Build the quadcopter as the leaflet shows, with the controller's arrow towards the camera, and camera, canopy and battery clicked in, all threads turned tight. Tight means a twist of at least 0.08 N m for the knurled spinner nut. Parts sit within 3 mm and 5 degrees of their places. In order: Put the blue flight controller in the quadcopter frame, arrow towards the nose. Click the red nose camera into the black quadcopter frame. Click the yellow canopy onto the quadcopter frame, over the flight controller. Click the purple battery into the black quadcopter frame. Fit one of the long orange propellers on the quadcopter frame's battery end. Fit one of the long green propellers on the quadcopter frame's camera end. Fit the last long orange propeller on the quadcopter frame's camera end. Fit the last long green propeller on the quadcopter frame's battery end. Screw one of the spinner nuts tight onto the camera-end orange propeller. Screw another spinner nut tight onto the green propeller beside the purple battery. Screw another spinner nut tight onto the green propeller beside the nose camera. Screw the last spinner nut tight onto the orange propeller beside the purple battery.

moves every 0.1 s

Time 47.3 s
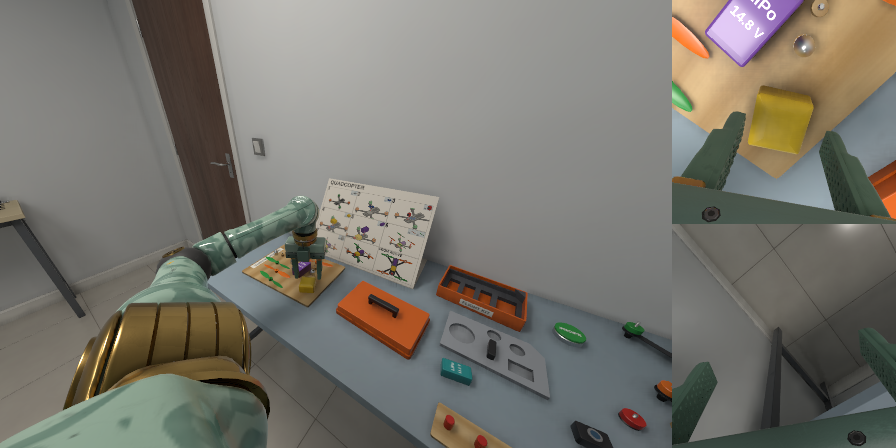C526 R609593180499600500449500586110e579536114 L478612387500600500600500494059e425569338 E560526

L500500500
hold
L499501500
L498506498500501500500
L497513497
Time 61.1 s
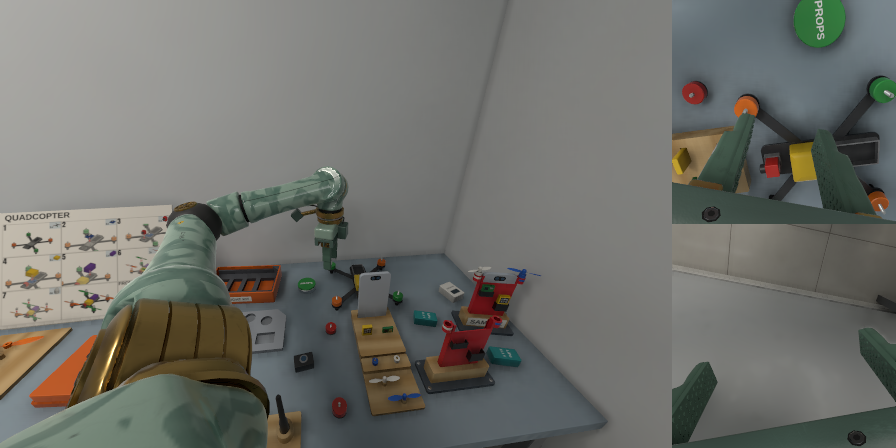C526 R609593180499600500449500586110e579536112 L496591377500600500526500597046e435548347 E560526

B472510561
B469511569
B466512575
B464512579
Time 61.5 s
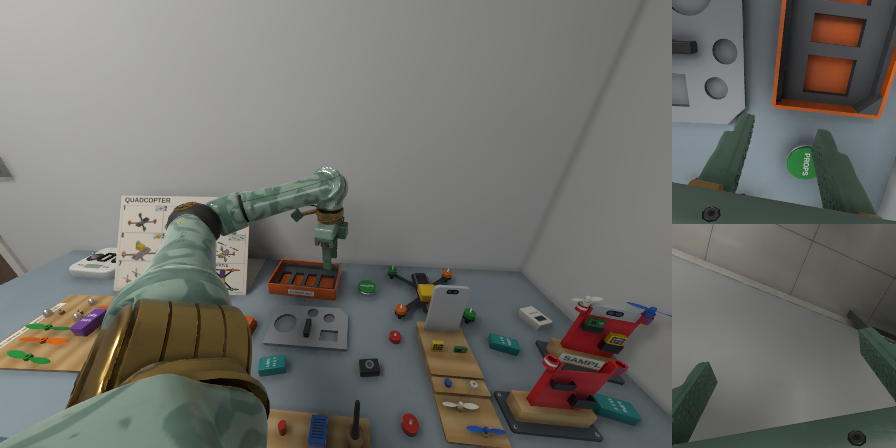C526 R609593180499600500449500586110e578536111 L496591377500600500526500597046e437548347 E560526

B463512581
B462513582
B462513583
B463513583
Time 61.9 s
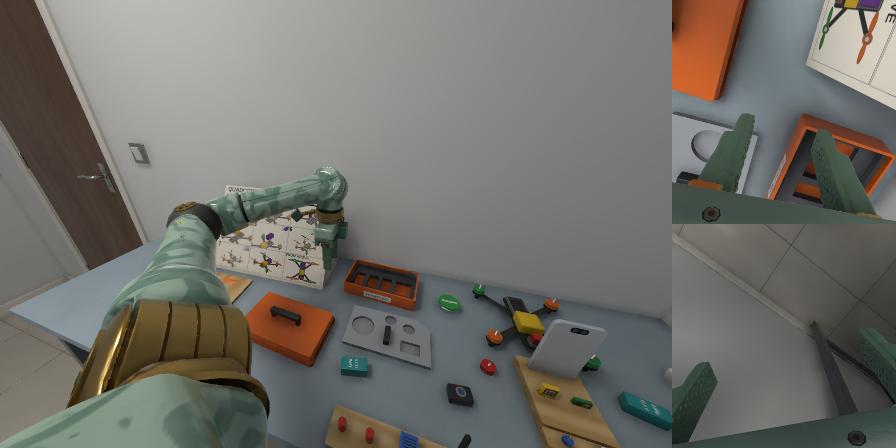C526 R609593180499600499449500586110e579536111 L496591377500600500526500597046e438548347 E560526

B464512580
B465512576
B467511571
B470510565
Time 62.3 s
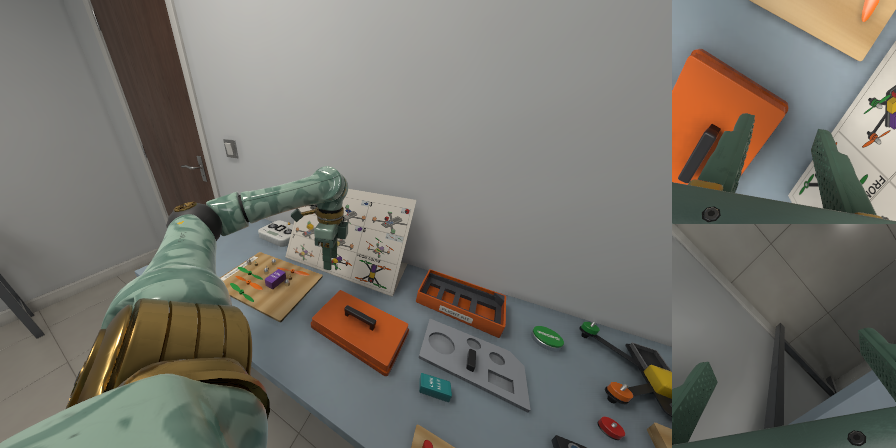C526 R609593180499600499449500586110e579536112 L496591377500600500526500597046e437548347 E560526

B474510558
B478509549
B482507540
B487505530
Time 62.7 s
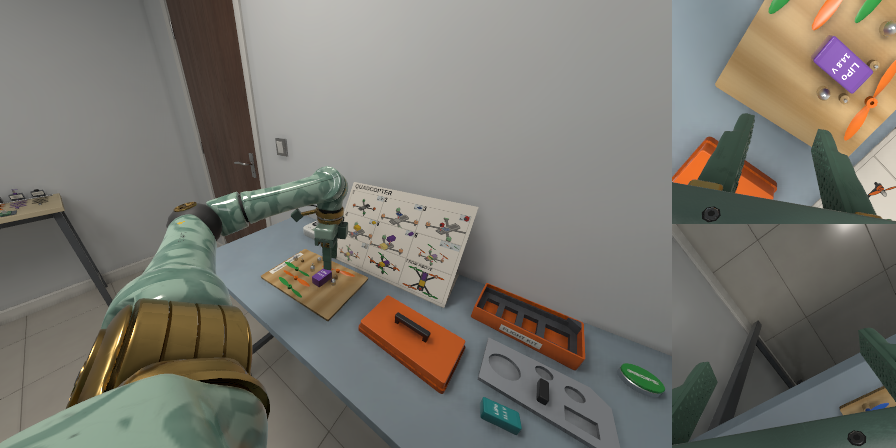C526 R609593180500600499449500586110e580536113 L496591377500600500526500597046e434548346 E560526

B491503520
B496502510
hold
hold
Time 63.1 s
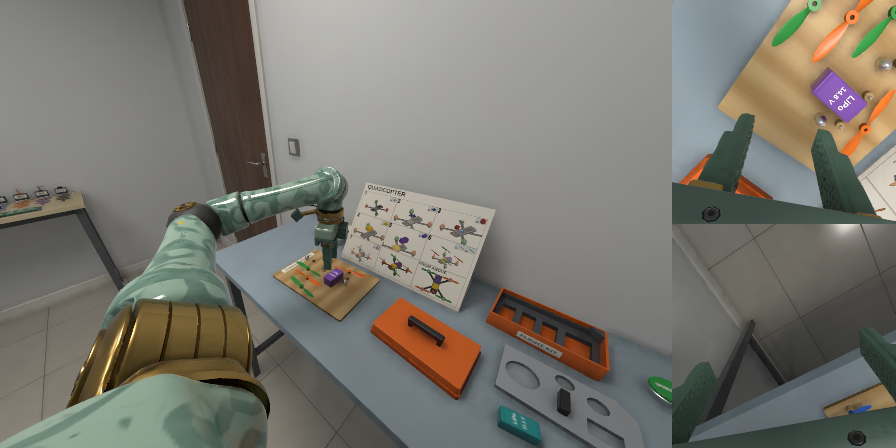C526 R609593180499600500449500586110e579536114 L496591377500600500526500597046e431548346 E560526

hold
hold
hold
hold
L499504507500485500500
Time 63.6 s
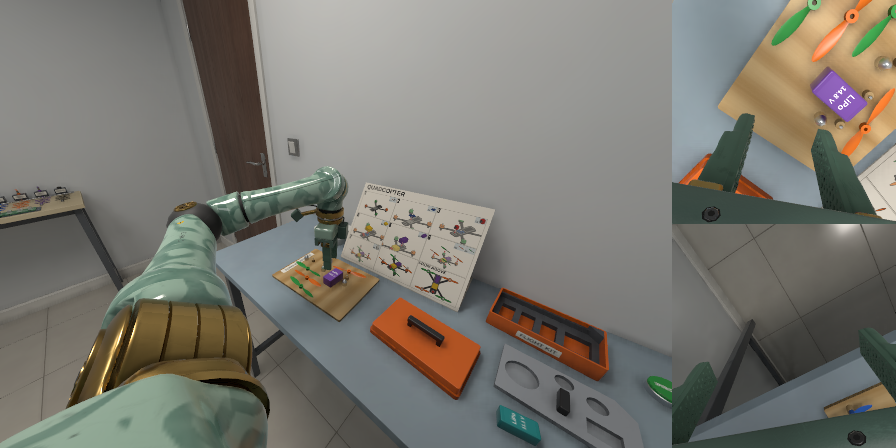C526 R609593180499600500449500586110e579536114 L496591377500600500526500597046e431548346 E560526

L498508514500470500500
L497511519500461500500
L497511521500458500500
L496512521501456500500
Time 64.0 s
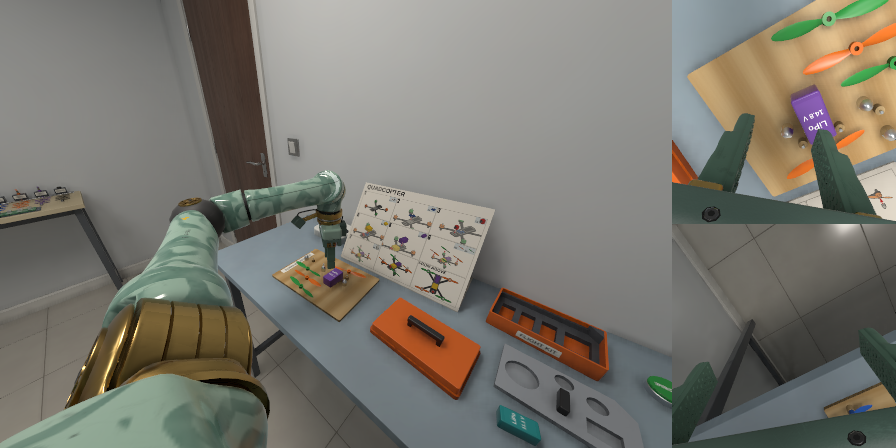C526 R609593180499600500449500586110e579536114 L495595384500600500475500597046e433546347 E560526

L496514520501457500500
L497521518501463500500
L498528514500471500500
L498530508500482500500
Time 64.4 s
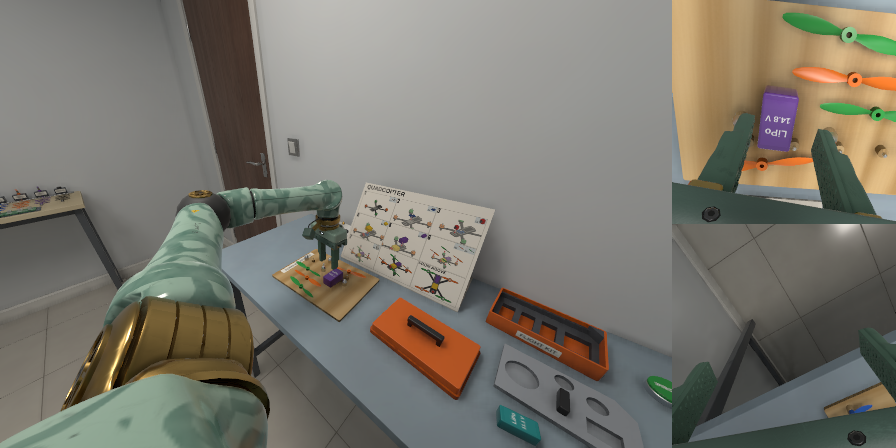C526 R609593180500600500449500586110e579536114 L494604392499600500429499570046e437542348 E560526

L499526502
L499515500
L500505500
hold
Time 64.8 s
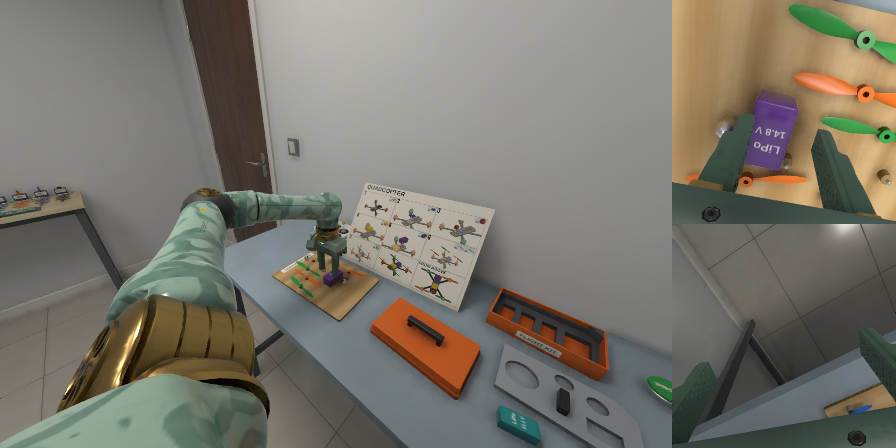C526 R609593180499600500449500586110e579536114 L494611393500600500425499566046e438542349 E560526

hold
hold
hold
L504505498500501500500
L507512497500502500500
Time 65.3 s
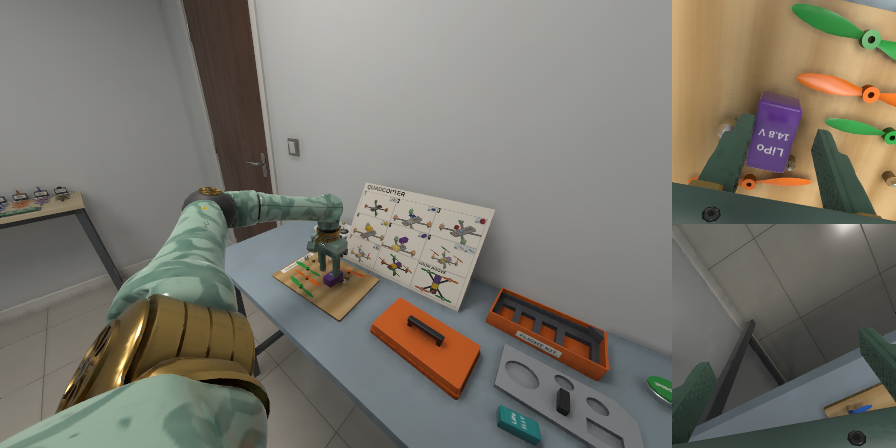C526 R609593180500600500449500586110e580536114 L495613392500600501425499567046e438542349 E560526

L506515498
L502515499
L500509500
L499503500
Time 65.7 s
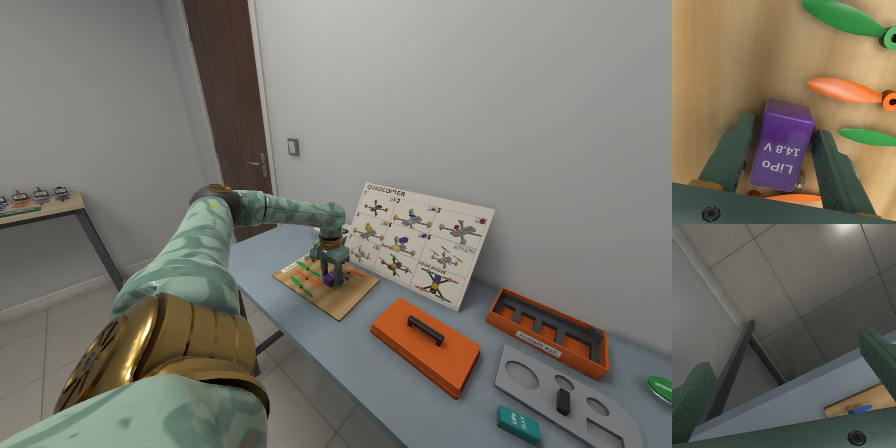C526 R609593180500600500449500586110e580536114 L496618392500600501426499567046e441540350 E560526

hold
L500499499501500499460
L500499500501500499460
L500500500500500500466
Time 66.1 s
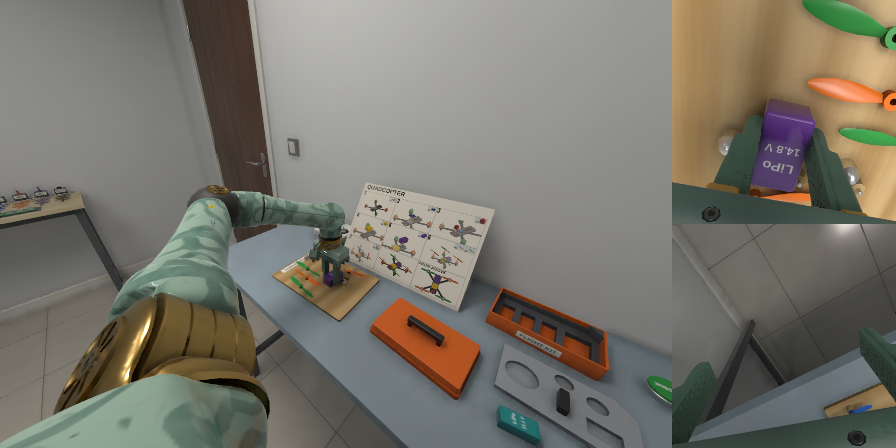C526 R609593180499600500449500586110e580536114 L496618392500600501426499567033e441541350 E560526

hold
hold
hold
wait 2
L499485500
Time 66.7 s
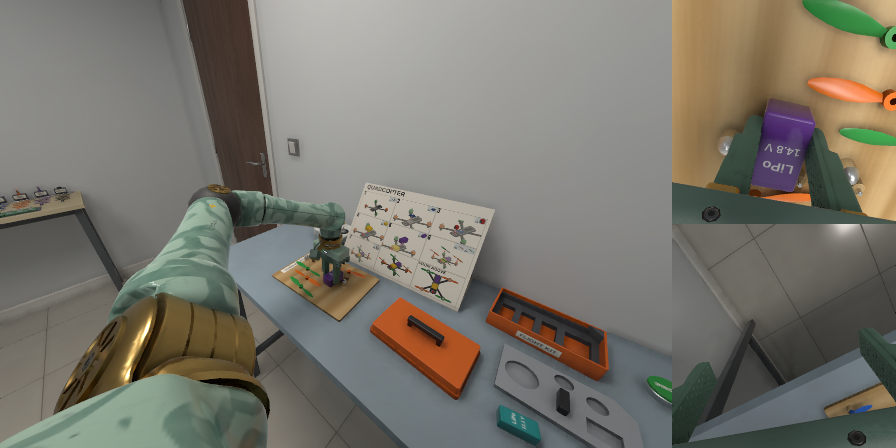C526 R609593180499600500449500586110e579536114 L496618392500600501426499567033e441541350 E560526

L500470499
L501456496500496500500
L501449491500489500500
L502445484500479500500
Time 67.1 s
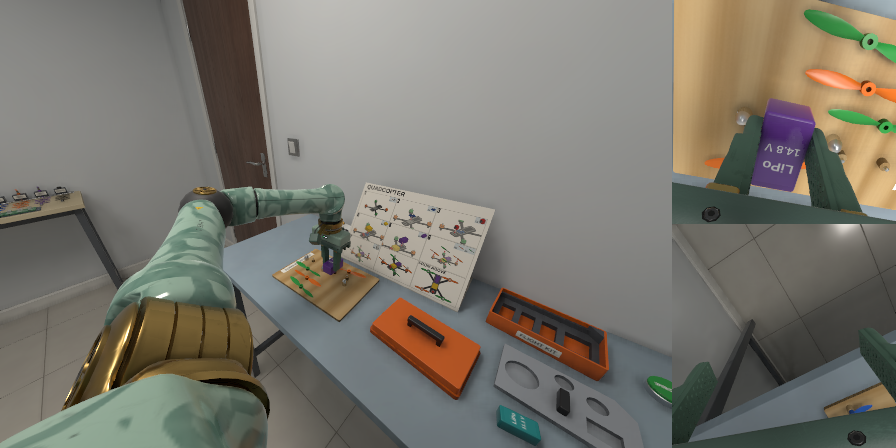C526 R609593180499600500449500586110e579536114 L496602391500600501421499562033e437542348 E560526

L502445479499472500500
L501453479499473500500
L501463483499478500500
L501479491499487501500
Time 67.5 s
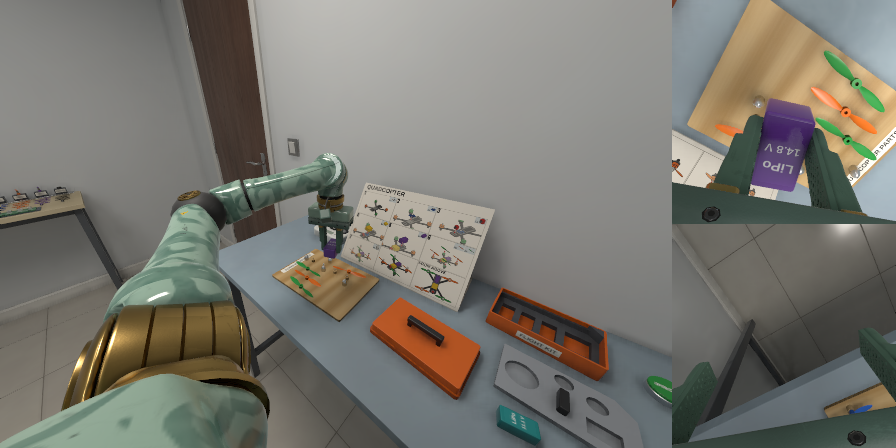C526 R609593180499600500449500586110e579536114 L497583383501600501405500530033e434542347 E560526

L500492497
hold
hold
L500499499
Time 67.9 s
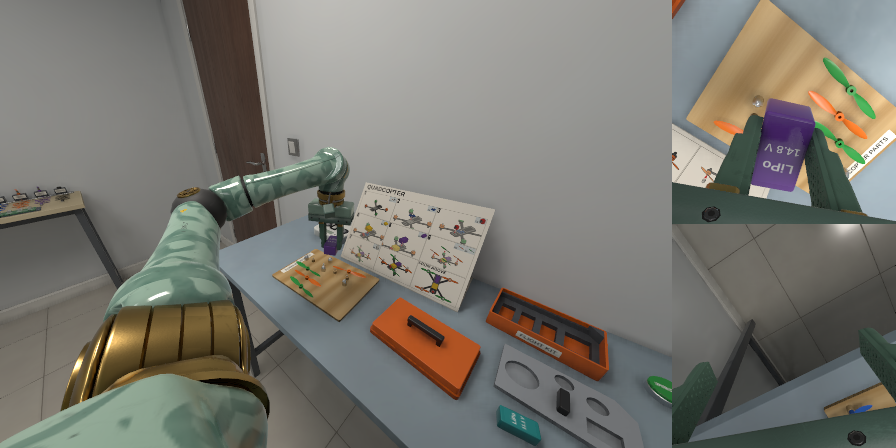C526 R609593180499600500449500586110e580536114 L497581382500600500403500526033e435541347 E560526

hold
B501500499
B503499494
B506498487
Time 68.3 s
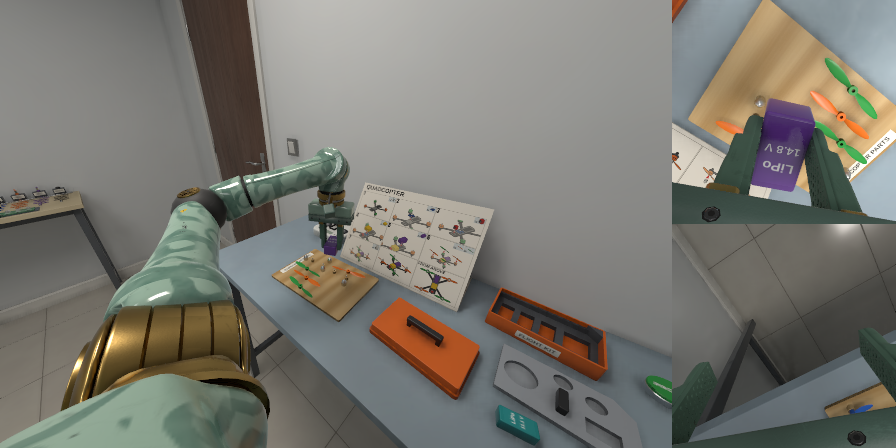C526 R609593180500600500449500586110e580536114 L497581382500600500404500526033e435541347 E560526

B509497480
B511496474
B514495468
B517494462
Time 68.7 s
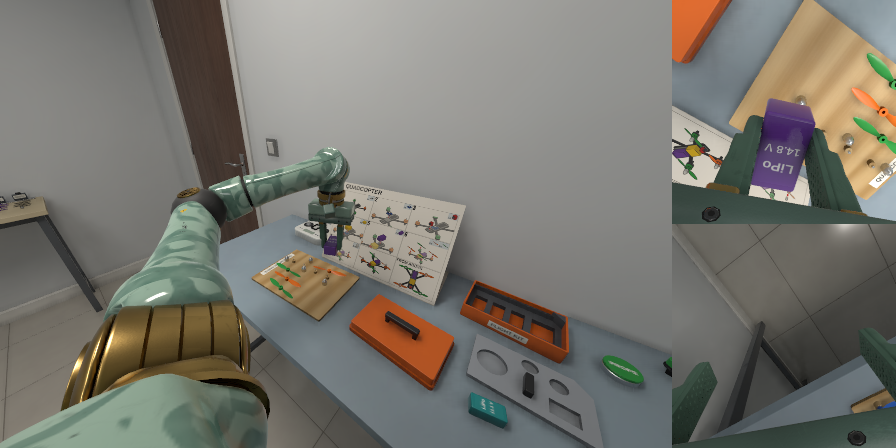C526 R609593180500600500449500586110e580536114 L497581382500600500404500526033e435541347 E560526

B520493457
B522491452
B524490447
B526490443
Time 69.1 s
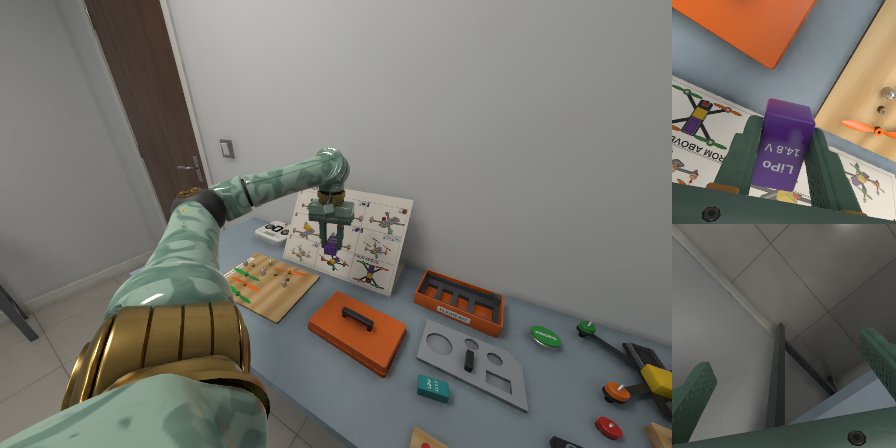C526 R609593180500600500449500586110e580536114 L497581382500600500403500526033e435541347 E560526

B527490440
B528489437
B529489435
B530488433
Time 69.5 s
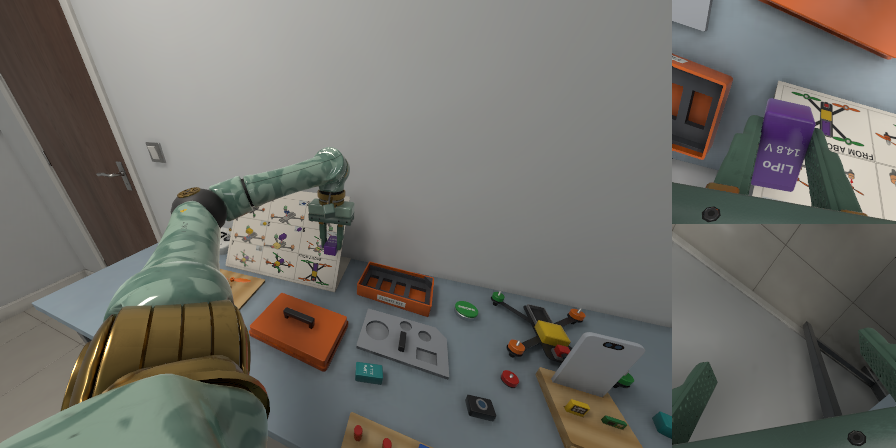C526 R609593180500600500449500586110e580536114 L497581382500600500404500526033e435541347 E560526

B530488433
B530488433
B529489435
B528489436
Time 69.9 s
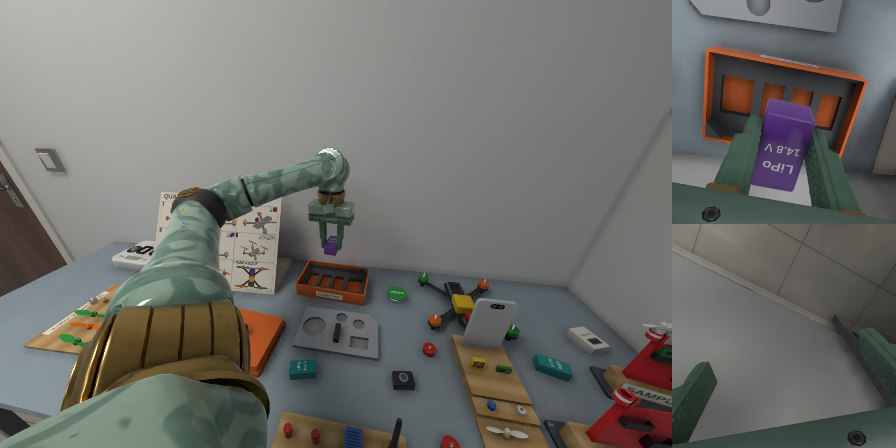C526 R609593180499600500449500586110e579536114 L497581382500600500404500526033e435541347 E560526

B527489439
B526490442
B525491446
B523491449
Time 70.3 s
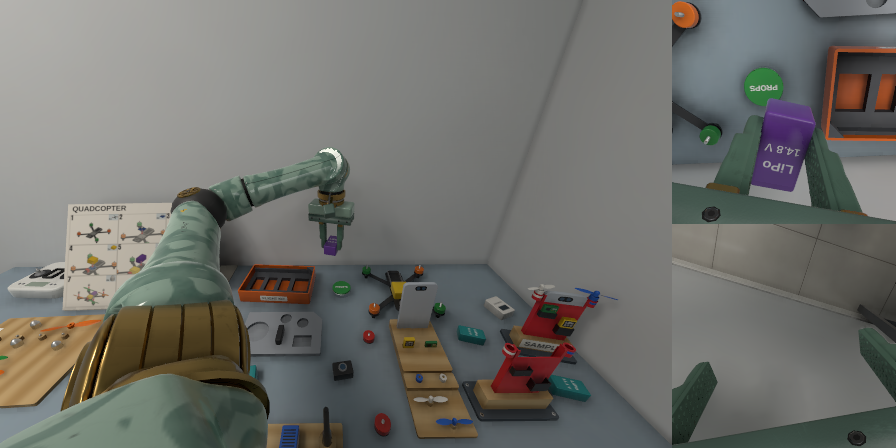C526 R609593180499600500449500586110e579536114 L497581382500600500403500526033e434541348 E560526

B521492454
B518493460
B516494466
B513495471
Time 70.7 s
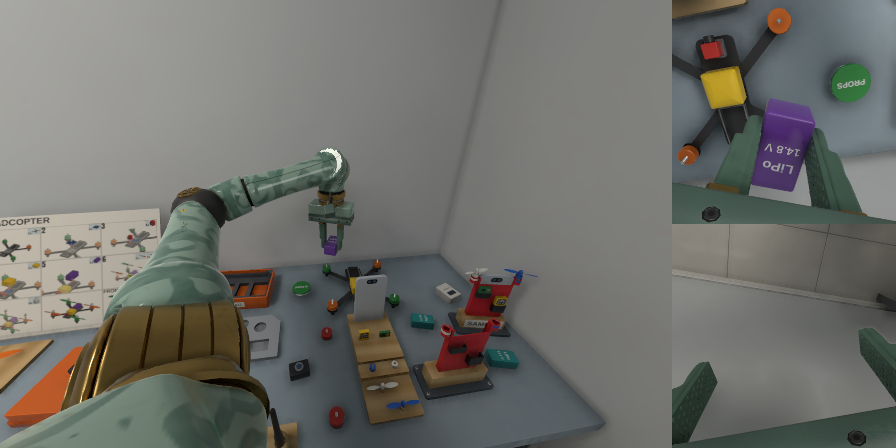C526 R609593180499600500449500586110e579536114 L497581382500600500403500526033e435541348 E560526

B510497478
B507498484
B504499491
hold
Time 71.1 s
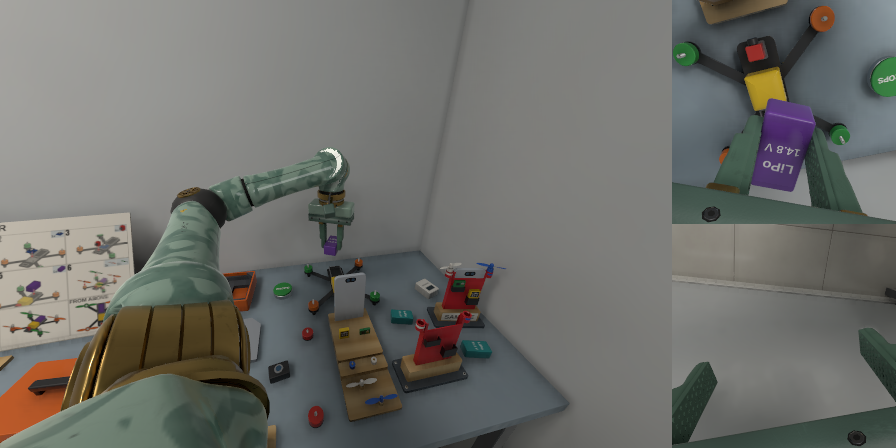C526 R609593180499600500449500586110e579536114 L497581382500600500403500526033e435541347 E560526

hold
hold
hold
hold
